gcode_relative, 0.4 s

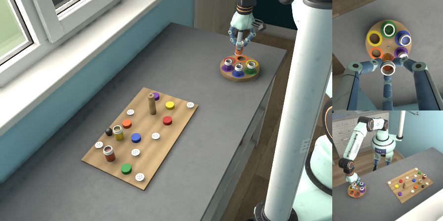R 634 -79 130, 0 0 -100, 8 100 0, 28, tips 0 -22 146, 20 11 146, -18 10 146. Base. Camera -308 482 854, 68 -16 -72, -29 -96 -6

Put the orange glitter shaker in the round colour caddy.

G91 G1 X22.4 Y-32.8 Z-8.6 A-0.2 B-0.1 C0.4 S12.7
M100 (thumb) 0.0 2.2 -1.1
M100 (index) -4.1 -2.0 -2.0
M100 (middle) 4.0 -2.0 -2.0
